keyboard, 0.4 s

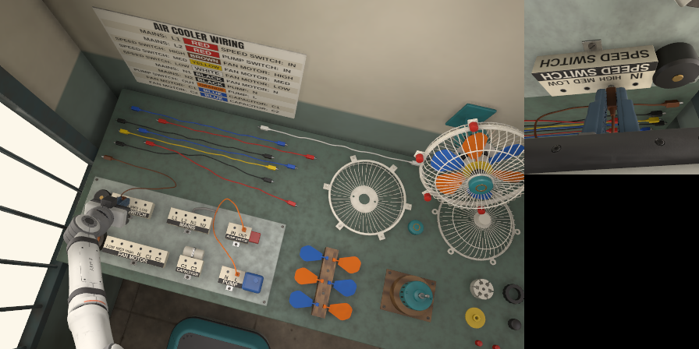R -418 1198 249, 13 84 52, -97 -1 25, 11. Base. Camera 1255, 0 96 27, 100 0 0

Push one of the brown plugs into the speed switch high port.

> f2 x11
